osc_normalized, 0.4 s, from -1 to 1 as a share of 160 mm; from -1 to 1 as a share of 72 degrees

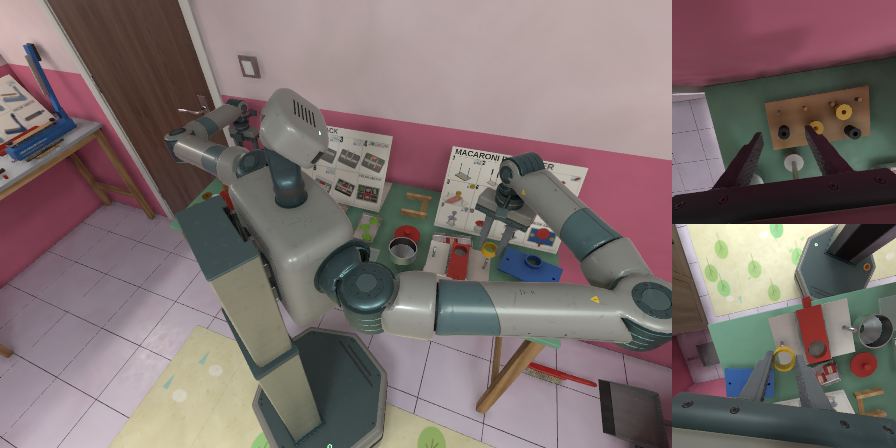R 518 -208 237, 0 -1 -100, -22 98 -1, 37. L 230 859 57, 0 0 -100, 55 -83 0, 71. Base. Camera -127 -495 987, 34 60 -73, 83 -56 -7

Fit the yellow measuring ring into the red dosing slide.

[-0.103, 0.268, -0.173, -0.005, -0.003, 0.000, 0.57, 0.000, 0.000, 0.000, 0.000, 0.000, 0.000, -0.12, 0.000, 0.000, 0.000]
